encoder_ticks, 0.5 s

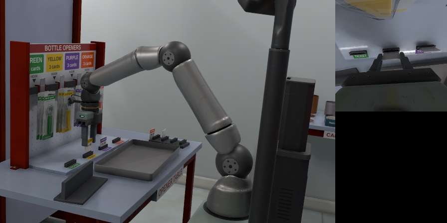R joints 1 30 -9 86 5 64 -11, 599 -66 851, 0 0 -100, 1 -100 0, 49. Torso joints 340. Base. Camera -155 1239 1279, 32 -93 -19, -94 -34 7
2054,2393,1948,3029,2104,2772,1925,49,340,0,0,2048

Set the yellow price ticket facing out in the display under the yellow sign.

2056,2392,1949,3037,2107,2758,1922,39,340,0,0,2048
